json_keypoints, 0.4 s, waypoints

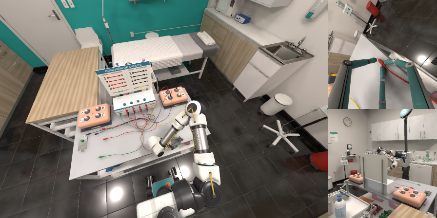R 389 -236 15, 4 -76 -64, -4 64 -77, 22, tips 0 -26 200, 11 6 199, -11 6 199. Base. Camera 146 -24 974, 53 -15 -84, -27 -96 0
{"arm": {"points": [384.1, -144.2, 92.1, 389.9, -249.3, 30.8, 388.4, -222.5, -1.1], "thumb": [0.0, -26.2, 199.5], "index": [11.0, 6.4, 199.0], "middle": [-11.2, 6.3, 199.5]}, "base": [0.0, 0.0, 0.000]}

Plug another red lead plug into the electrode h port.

{"arm": {"points": [384.1, -144.3, 92.0, 389.8, -247.9, 29.0, 388.5, -224.0, 0.5], "thumb": [0.0, -25.4, 199.5], "index": [8.0, 4.4, 200.0], "middle": [-8.2, 4.3, 200.5]}, "base": [0.0, -0.2, 0.000]}
